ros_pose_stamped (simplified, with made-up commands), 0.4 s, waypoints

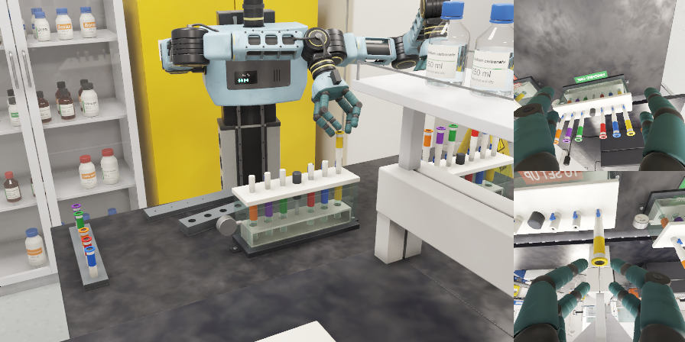R 529 122 263, 63 13 -77, -19 98 1, 28, tips 19 -22 131, 19 22 131, -19 21 131, -19 -21 131. L 341 462 292, 26 0 -97, 0 100 0, 112, tips 19 66 131, 19 -66 131, -19 -66 131, -19 66 131. Base. Camera 1608 -273 615, -91 16 -38, 18 98 -3
right_pose: {position: {x: 0.5292, y: 0.1216, z: 0.2630}, orientation: {x: -0.087, y: 0.936, z: 0.036, w: 0.340}}
right_gripper: {position: 0.0275}
right_thumb: {thumb_x: 0.0186, thumb_y: -0.0218, thumb_z: 0.1307}
right_index: {index_x: 0.0186, index_y: 0.0219, index_z: 0.1306}
right_middle: {middle_x: -0.0186, middle_y: 0.0209, middle_z: 0.1308}
right_ring: {ring_x: -0.0186, ring_y: -0.0210, ring_z: 0.1310}
left_pose: {position: {x: 0.3405, y: 0.4618, z: 0.2923}, orientation: {x: 0.000, y: 0.991, z: 0.000, w: 0.131}}
left_gripper: {position: 0.1117}
left_thumb: {thumb_x: 0.0186, thumb_y: 0.0661, thumb_z: 0.1310}
left_index: {index_x: 0.0186, index_y: -0.0661, index_z: 0.1310}
left_middle: {middle_x: -0.0186, middle_y: -0.0661, middle_z: 0.1310}
left_ring: {ring_x: -0.0186, ring_y: 0.0661, ring_z: 0.1310}
base: {forward: 0.0000, left: 0.0000, turn_left: 0.000}

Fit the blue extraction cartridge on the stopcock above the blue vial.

right_pose: {position: {x: 0.5442, y: 0.0568, z: 0.2802}, orientation: {x: -0.078, y: 0.938, z: 0.035, w: 0.336}}
right_gripper: {position: 0.0278}
right_thumb: {thumb_x: 0.0186, thumb_y: -0.0221, thumb_z: 0.1307}
right_index: {index_x: 0.0186, index_y: 0.0229, index_z: 0.1306}
right_middle: {middle_x: -0.0186, middle_y: 0.0213, middle_z: 0.1305}
right_ring: {ring_x: -0.0186, ring_y: -0.0209, ring_z: 0.1311}
left_pose: {position: {x: 0.3402, y: 0.4621, z: 0.2923}, orientation: {x: 0.000, y: 0.991, z: 0.000, w: 0.131}}
base: {forward: -0.0002, left: -0.0001, turn_left: 0.000}
